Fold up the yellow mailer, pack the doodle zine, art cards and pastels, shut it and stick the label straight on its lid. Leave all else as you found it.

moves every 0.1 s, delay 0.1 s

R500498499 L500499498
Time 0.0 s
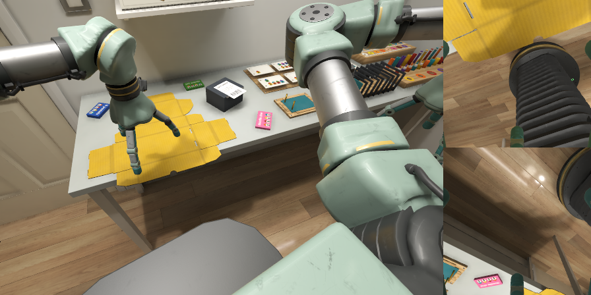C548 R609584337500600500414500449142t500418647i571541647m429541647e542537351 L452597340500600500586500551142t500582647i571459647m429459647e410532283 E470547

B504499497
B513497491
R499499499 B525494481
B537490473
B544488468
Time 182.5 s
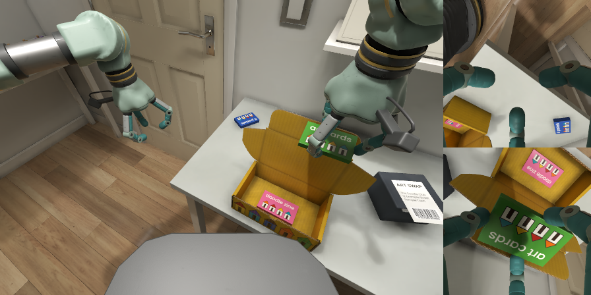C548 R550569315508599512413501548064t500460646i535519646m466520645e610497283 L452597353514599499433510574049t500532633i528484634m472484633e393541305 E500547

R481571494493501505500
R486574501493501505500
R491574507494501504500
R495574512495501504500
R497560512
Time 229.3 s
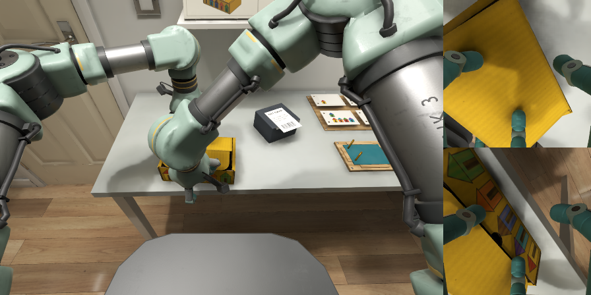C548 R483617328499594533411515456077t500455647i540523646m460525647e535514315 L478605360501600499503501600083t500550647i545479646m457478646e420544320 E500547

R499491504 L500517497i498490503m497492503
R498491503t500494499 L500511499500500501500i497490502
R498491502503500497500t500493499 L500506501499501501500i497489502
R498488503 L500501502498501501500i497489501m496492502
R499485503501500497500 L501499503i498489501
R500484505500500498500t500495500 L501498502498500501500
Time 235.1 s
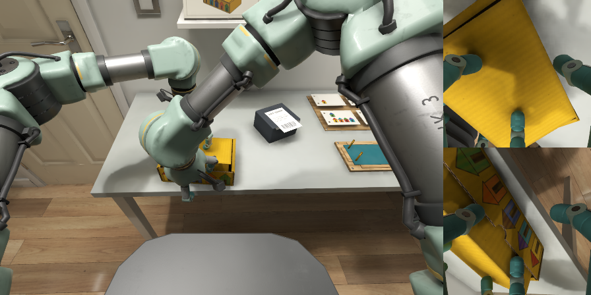C548 R481614328502594534411517458078t500454647i540523646m459524647e533513314 L478609358500600500505500600084t500550647i543476646m456476646e419547319 E500547

hold
R503496498498499501500t500498500 Lm501496500
R509489491491498502500
R520482485486494503500m497499500 L500503497501500500500
R536477483485489504500 L500507496505500500500
R550475487487483505500t500501500m502501500 L501510494508500500500
R561475495491479506500m503501500 L501513493509500500500m501499500
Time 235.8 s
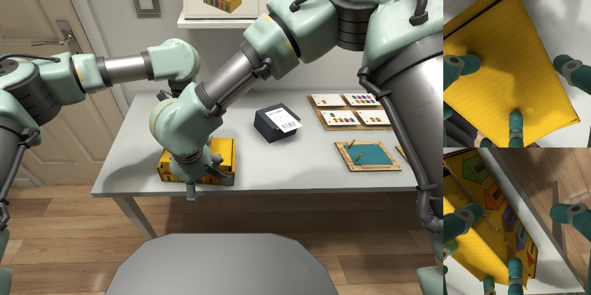C548 R486611325499597524413511452080t500452647i540523646m456523647e543512315 L478610357500600501505499600085t500550647i544474646m457473646e418547319 E500547

R566477502493476507500 L501512493508501500500
R568479509495475508500 Lm500500501
R569481513496475509500 L500500497503500500500
R570482516497475509500 L499487499501498500500
R563485515498478508500 L498477500500496500500t500499499i498501500m501502500
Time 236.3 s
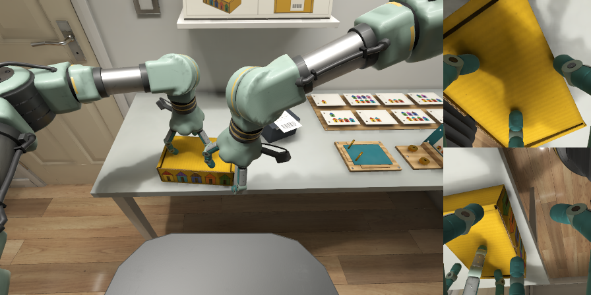C548 R509602326485598512430498428078t500453647i540523646m459524647e581516315 L477613356500600510506490599085t500550647i545474646m458474646e415550318 E500547

R544489511499484505500 L497470501499492499500t500488498i485509498m514510497
L495471501498488499500t500479496i473516494m526517493
L491477502497484499500t500497500i498502500m501501500
L487485503497482499500t500499500i500501500m499499500
L484493505496480499500t500506499i509495500m490494500
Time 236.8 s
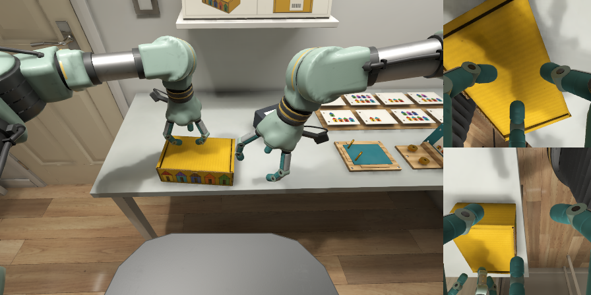C548 R524599330476597506447492416078t500453647i540523646m459524647e603524308 L476605356500600508495492600048t500535644i527484644m474485644e414543317 E500547

L482498507496480499500t500496499i496502498m503502498
L481502508496480499500t500502498i503498498m497498498
L480503508496480500500t500498494i499501494m501501494
L480504508496480500500t500499495
L482503507497482500500t500497495i498501495m502501495
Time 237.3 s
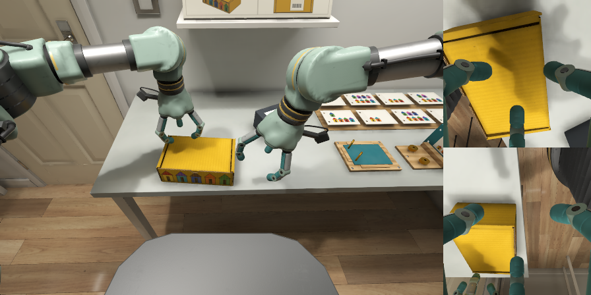C548 R524599330476597506447492416078t500453647i540523646m459524647e604524308 L470604359500600503470497595060t500539642i533481642m467481642e412541316 E500547

L488502505t500492498i491505498m509505498
Lt500501501i500500499m500500499
Lt500499500i499501499m501501499
L499499499t500495499i492505495m508505495
Lt500501499i502499500m498499500
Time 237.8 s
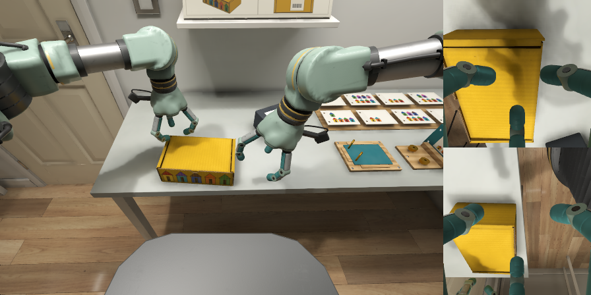C548 R524599330476597506447492416078t500453647i540523646m459524647e604524308 L465605361500600500455500589052t500535639i529483637m471484637e411541315 E500547

Lt500502499
Lt500504499
hold
L499499498
R499499499
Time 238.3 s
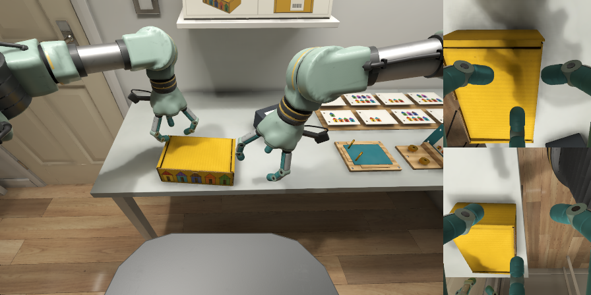C548 R524599330476597506447492416078t500453647i540523646m459524647e604524308 L465605361500600500455500589054t500535637i530483637m470483637e411541315 E500547

hold
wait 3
Rt500499500i501501501
Rt500492502i507504502m494504502
Rt500483502i518510502m483510502
Rt500473500i525514500m475515500
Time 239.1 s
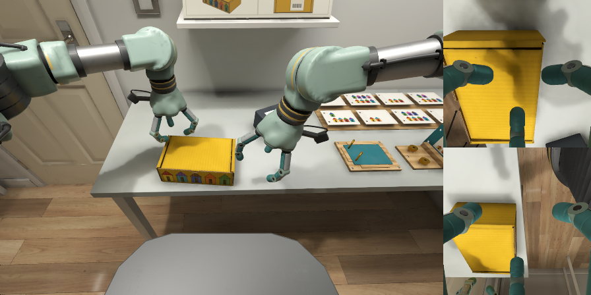C548 R524599330476597506447492416087t500448648i545526648m455526648e603524308 L465606360500600500455500589054t500535637i530483637m470483637e411541315 E500547

Rt500475498i523513498m477513498
hold
Rt500491498
hold
Rt500498500
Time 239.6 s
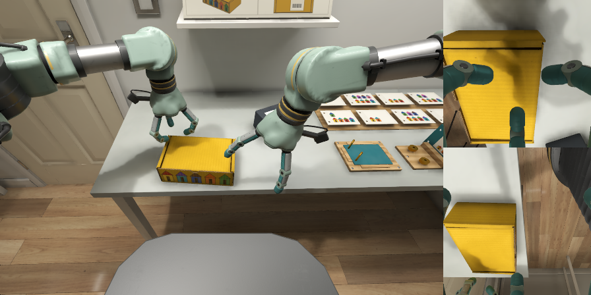C548 R524599330476597506447492416142t500419647i570540647m430540647e603524308 L465606361500600500455500589054t500535637i530483637m470483637e411541315 E500547

hold
R502499500500499501500t500504501i498499501m501499501 Lt500497497i498501497m502501497
R508501505502496504500t500511503i488493504m511494504 Lt500495497i496502498m504502498
R513503511504493508500t500505500i496498500m504498500 Lt500499498i499500498m501500498
R518504515505491510500 L500500499t500497499i496502498m504502498
R520505517506490511500t500500498i501501497m498501497 L500500498501500500500t500492497i488507494m512507494
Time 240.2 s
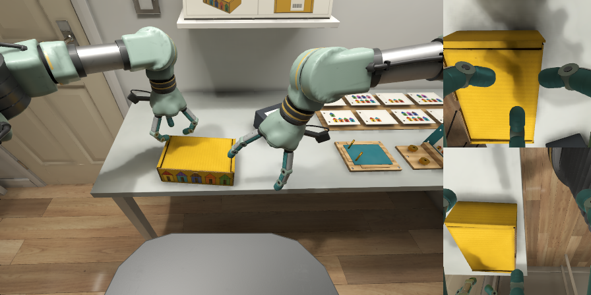C548 R526599332473596506449491414132t500425648i563536649m436537649e607526307 L465606361500600500455500589048t500532634i528484635m472484635e411541315 E500547

R521505517507490511500t500502499i499500499m501500499 L500501498t500497499i497502498m503502498
R520505517507490511500t500504499i497498499m503499499 Li497502500m503502500
R520505517507490511500t500504500i497498500m504498500 L499500498501499500500t500499500
R520505518508490511500t500507501i490494502m509495502 L499500498t500492498i495503498m505503498
R520505518508490511500t500499500i498499500m501499500 Lt500497500i499501500m501501500
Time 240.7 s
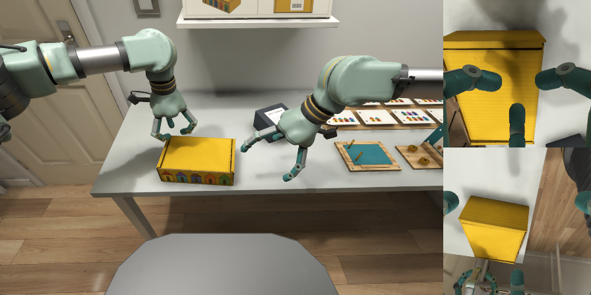C548 R532601339459591509462492408128t500428646i562536647m438536647e618538301 L465606360500600501455499589036t500528633i522487633m478488633e410542315 E500547

R520505518508491511500t500502500i497498500m502498500 L500500499501500500500t500497499i495503498m505503498
R520505518509491511500m501499499 L500500499t500491496i486508492m514508492
R520505517509491511500t500504500i497498499 Lt500501500i499500500m501500500
R520505517509491510500t500504500i497498500m503499500 Lt500501502i504497503m496497503
R520505517510492510500t500504500i496498500m503498500
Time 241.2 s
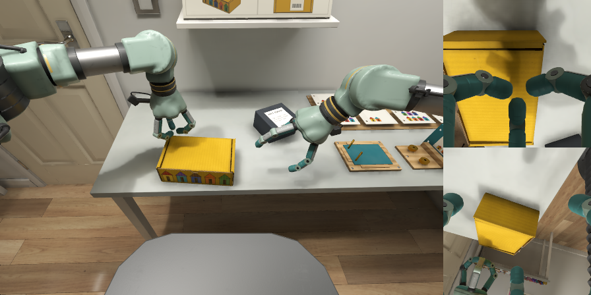C548 R539603346445583511475497403117t500432647i557533647m442533647e626549295 L465607360500600502455498589014t500519630i512493628m488493628e410542315 E500547

R520505518510492510500t500503500i496498500m503498500 Li504498502
R519506518510492511500t500508500i496498500m503498500
R520506518510492511500t500503500i496498500m503498500 Lm499500500
R519506517510492510500t500508500i496498500m508496500
R519505517511492510500t500501500i496498500m503498500
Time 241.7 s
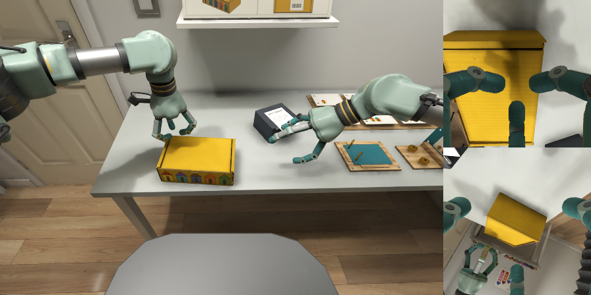C548 R546606353432572514486506401105t500440647i551530647m446531647e630557290 L465607360500600502455498589028t500522632i519489632m481489633e410542315 E500547

R519505517511493510500t500507500i496498500m503498500
R519505517512493510500t500501500i496497500m503498500
R519505517512493510500t500507500i496497500e496528500
R519505518512494510500t500501500i496497500m504498500e494531501
R519505518512494510500t500508500i496498500m504498500e491534503
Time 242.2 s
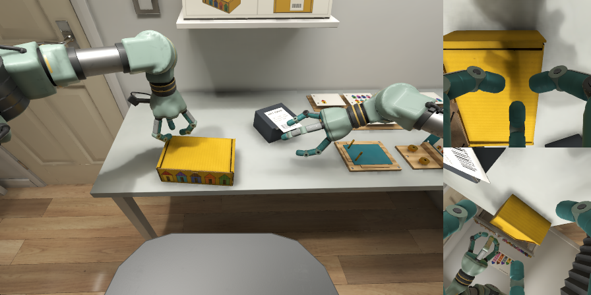C548 R553608360422561516494518402092t500446647i545526647m452527647e631566288 L465607360500600502455498589028t500522632i519489632m481489632e410542315 E500547

R519506518512494510500t500502500i496498500m504498500e489534504
R519506517512494510500t500504500i496498500m508495500e486534506
R519506517512495510500t500505500i496498500m504498500e484533508
R518505517512495510500i496498500m504498500e480533511
R518505518513495510500t500505500i496498500m504497500e473539514
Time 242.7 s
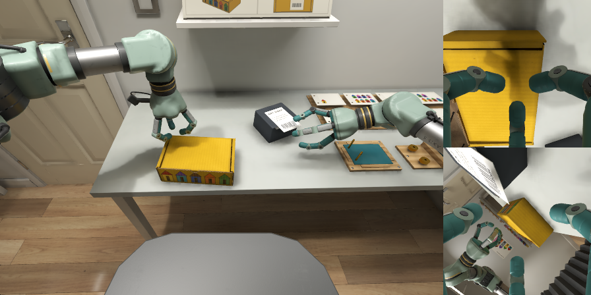C548 R560609368413547517499532405077t500453647i540523647m460523647e627578288 L465606360500600502455498589028t500522632i519489632m481489632e410542315 E500547

R519505519512496509500t500505500i496497500e465542518
R523507522511497509500t500505500i496497500m505497500e457538526
R523508520509498507500t500506498i492496498m508496498e457527530
R516507514t500516496i481489494m520489494e467515525
Rt500501500i500501500m501500500
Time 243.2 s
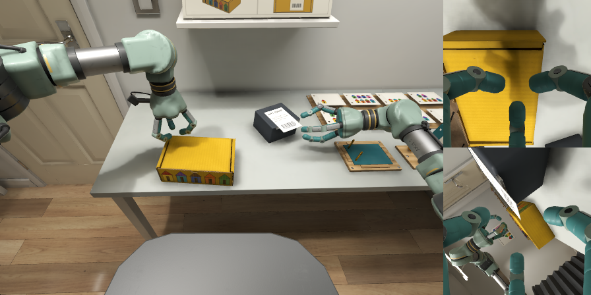C548 R568611376408533518499546411062t500461647i533519646m466520647e616591295 L465606360500600502455498589028t500522632i519489632m481489632e410542315 E500547

R502501501i505503502
R500498499500500500500
hold
hold
hold
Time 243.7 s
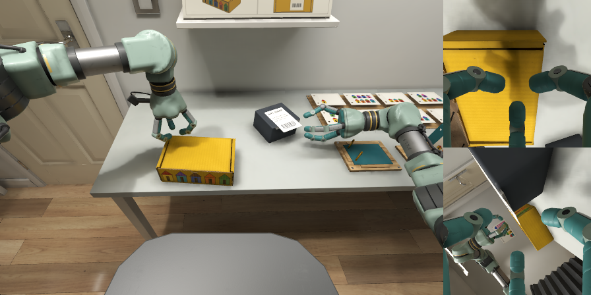C548 R571613378407531518498548412060t500462646i533519647m467519647e611593298 L465606360500600502455498589028t500522632i519489632m481489632e410542315 E500547

hold
hold
R498498498
hold
R498498498
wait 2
R496498500t500502500i498499500m502499500
R493498501t500506499i492495498m507496498
R490499502t500503500i497498500m503498500e489504508
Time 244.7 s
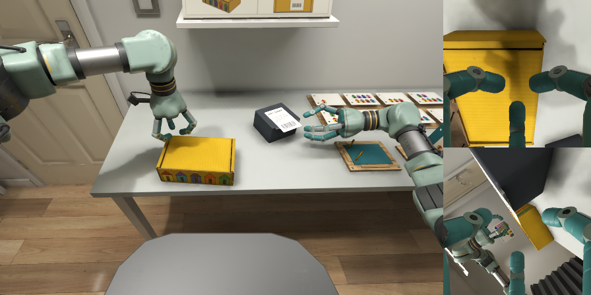C548 R570613378407531518498547412059t500462646i532519647m467519647e611593297 L465606360500600502455498589028t500522633i519489632m481489632e410542315 E500547

R489499503t500504499i495497499m505497499e487504509
R488499503t500514496i483490494m517490494e486506509
R488499503500499500500t500504501i497498501m503498501e486503509
R487499502t500501502i499499502m501499502e487504508
R486500502t500500502i501501503m499501503e487505507
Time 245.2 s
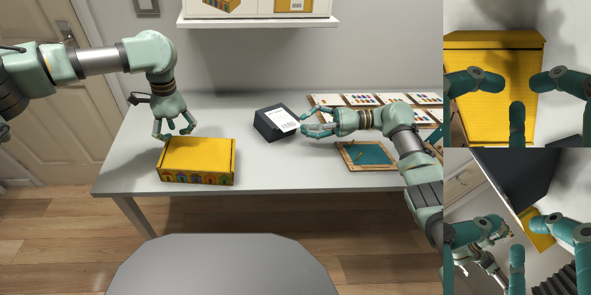C548 R567613379407531518499548412030t500475644i519511644m481511643e608595299 L465606360500600502455498589028t500522632i519489632m481489632e410542315 E500547

R486499502t500504501m502499501e487506506
R487500501t500505499i494497498m505497498e487506506
R489500501t500515494i481489491m519489491e487505505
R492500500t500505500i496498500m503498500e489504505
R494500499i500500503m500500503e491503504
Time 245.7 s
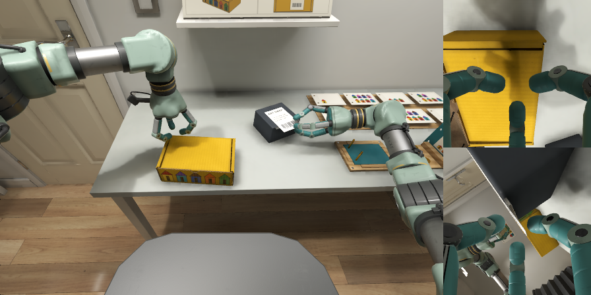C548 R562613380406531518499547412021t500479645i515509644m484509644e604597300 L465606360500600502455498589028t500522632i519489632m481489632e410542315 E500547

Rt500499503i505503504m496502504e492503504
Rt500505498i494496497m507496497
Rt500514494i482490490m518490490
R499499499t500501500i499499500m501500500
Rt500508497i490494494m510495495
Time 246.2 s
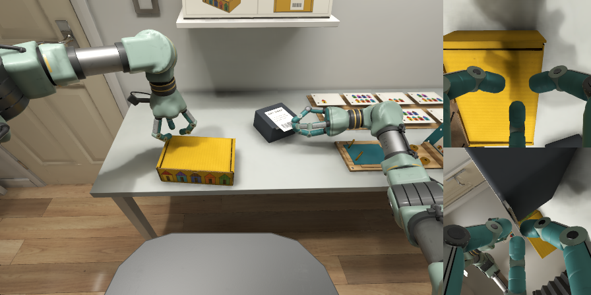C548 R561614381406531518499547412005t500488644i509505643m491504643e602599301 L465606360500600502455498589028t500522632i519489632m481489632e410542315 E500547

Rt500515491i481489485m519491486e494499504
Rt500511493i485491489m514492490
Rt500513492i481490486m517492488
R500500498t500515490i478488482m520491484e493501504
Rt500518488i475486478m523489480e492502504
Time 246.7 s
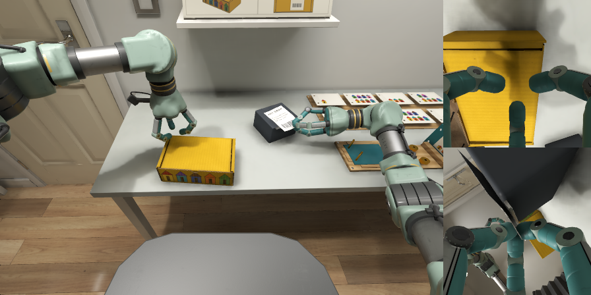C548 R561614381406530518499548412000t500491643i507503643m494501641e602599301 L465606360500600502455498589028t500522632i519489632m481489632e410542315 E500547

R500501498t500521485i472485474m526487476
Rt500522484i471484472m527487474
hold
hold
R500499498
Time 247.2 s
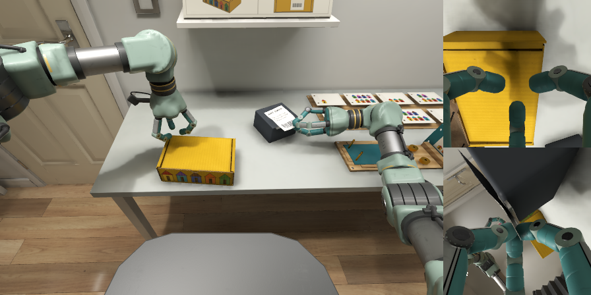C548 R561613381406530518499548412000t500492642i506503642m494500641e600600301 L465606360500600502455498589028t500522632i519489632m481489632e410542315 E500547

R500490498e496498504
R500479498e495497505
R500465499e496493507
R500455498t500519486i475485476m525489478e500489507
R495448497500501500500t500514491i481488484m519492485
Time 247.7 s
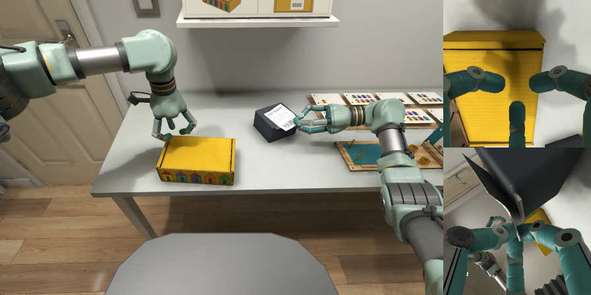C548 R561610380406531518499547412000t500492642i505503642m494500641e599600302 L465606360500600502455498589028t500522632i519489632m481489632e410542315 E500547

R489448493499503500500t500513492i483489486m518492487
R474455486496506500500
R459464478493510500500i482489485
R444476471491513501500
R435484466490515502500e495534475
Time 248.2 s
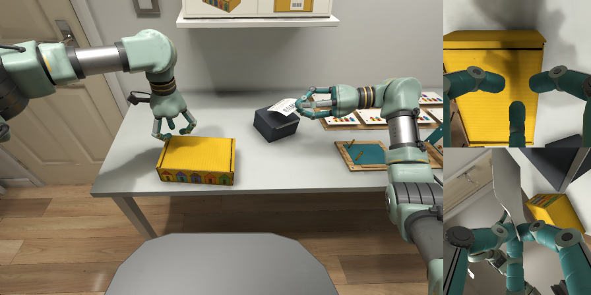C548 R556593378408532521495545411000t500492642i505503642m494501641e601600300 L465606360500600502455498589028t500522632i519489632m481489632e410541315 E500547

R430491463490516503500e489535476
R427495461491516504500
R426497461491516504500
R426498461491516505500e471530489
R427498462491516505500e464527495
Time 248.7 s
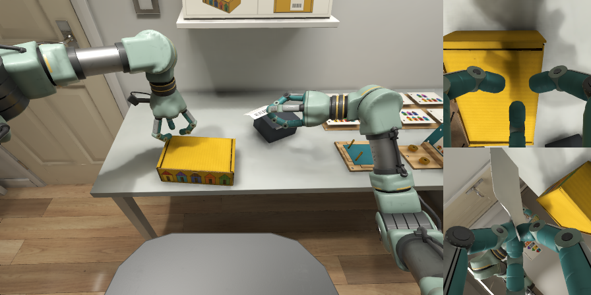C548 R531590365413534536475532409000t500492642i505503642m494501641e598613292 L465606360500600502455498589028t500522632i519489632m481489632e410542315 E500547

R429499462491516505500e457526498
R432502464491516505500e450526498
R436506466492515506500e444527494
R444511471493514506500e442529487
R453517475495512506500
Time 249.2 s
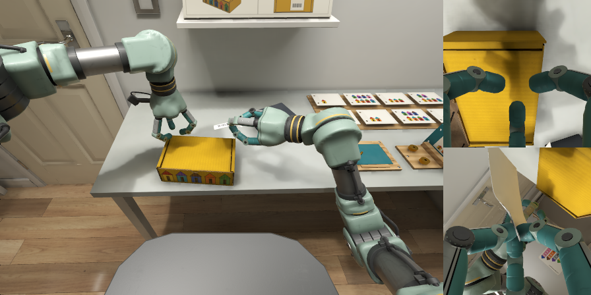C548 R505591352420535549455520413000t500492642i505503642m494501641e583623289 L465606360500600502455498589028t500522632i519489632m481489632e410542315 E500547

R468523481496509504500
R481529484
R491531486
R496531485e494520466
R498529486e496517467
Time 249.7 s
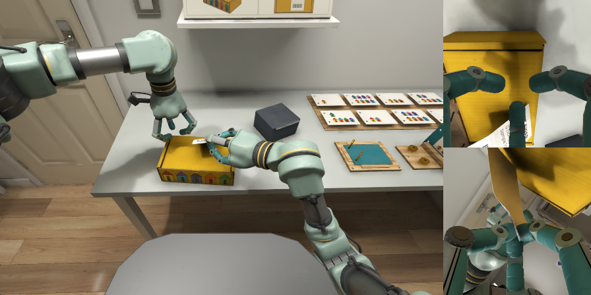C548 R493600345424533556445513418000t500492642i505503642m494501641e569634280 L465607360500600502455498589028t500522632i519489632m481489632e410542315 E500547

R499526487e497515470
R500518491
hold
hold
hold
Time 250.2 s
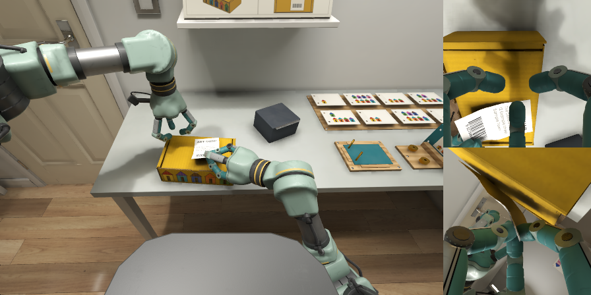C548 R492609341424533556445513418000t500492642i505503642m494501641e568639269 L465606361500600502455498589028t500522632i519489632m481489632e410542315 E500547

hold
hold
hold
R501499499
R502500499
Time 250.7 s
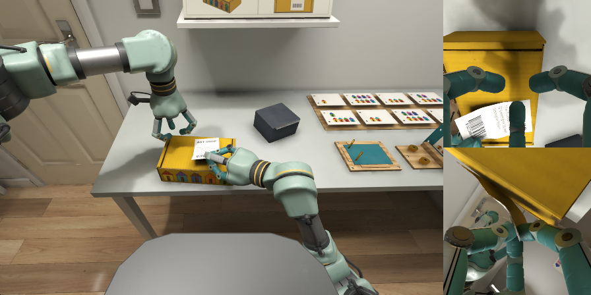C548 R492609340424534556445513418000t500492642i505503642m494501641e568639269 L465606361500600502455498589028t500522632i519489632m481489632e410542315 E500547

hold
hold
hold
hold
R499499500500503500500 L516501497
R498498500500506500500 L532503495
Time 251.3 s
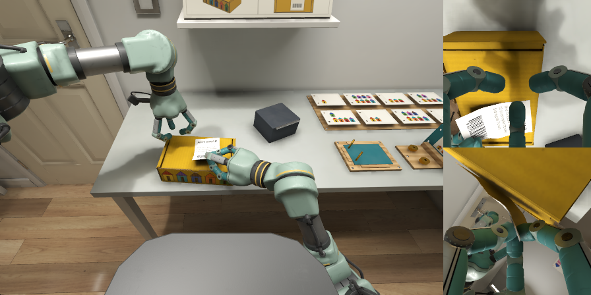C548 R493609340424533556445513418000t500492642i505503642m494501641e569639269 L465606360500600502455498589028t500522632i519489632m481489632e410542315 E500547

L545505494
L549507494501500500500
L546510495
R500499499 L540512496
L528509497
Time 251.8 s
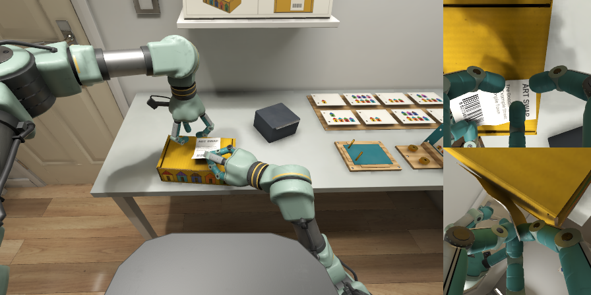C548 R492609341427534560441513421000t500492642i505503642m494501641e565640267 L479609359500600502455498589028t500522632i519489632m481489632e420542319 E500547

hold
hold
hold
hold
L503508498
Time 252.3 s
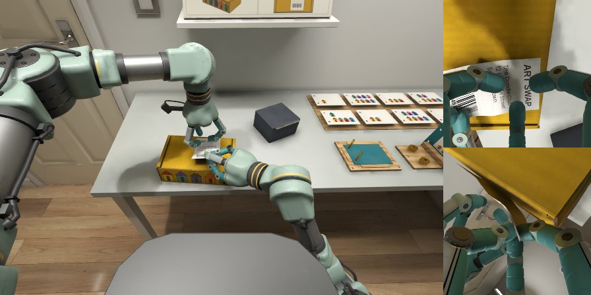C548 R492609341427534560441513421000t500492642i505503642m494501641e565640267 L486611359500600503455497589028t500522632i519489632m481489632e426544321 E500547

L506516498
L506521498e507515503
L504520499e505513502
L502514499
hold
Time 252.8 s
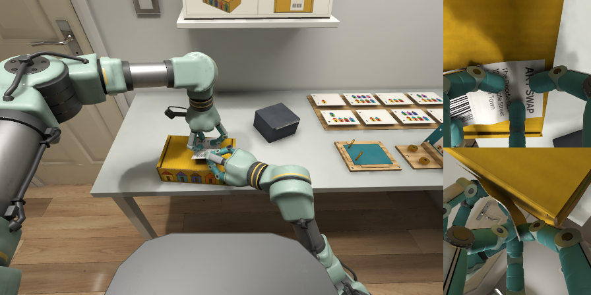C548 R492610341427534560441513421000t500492642i505503642m494500641e565640267 L487617359500600503454497589028t500522632i519489632m481489632e427547322 E500547

Rt500516489i479488481m522491482 L500507499
Rt500519487i476486478m525489479 Li502498503m499500502
Rt500522484i473484473m528488475
Lt500501501i502497504
Rt500523484i472483473m529487474 Li503497505m498500503
